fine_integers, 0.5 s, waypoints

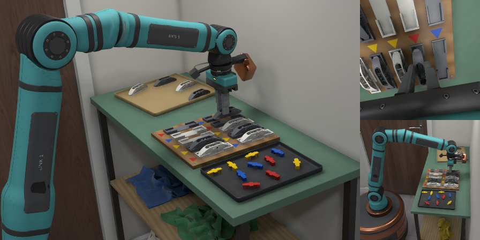R 747 140 61, -1 0 -100, -4 100 0, 20. Camera -30 -1305 761, 36 84 -40, 90 -43 -9
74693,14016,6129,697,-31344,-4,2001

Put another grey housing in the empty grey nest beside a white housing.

74617,14028,4107,763,-31375,31,0
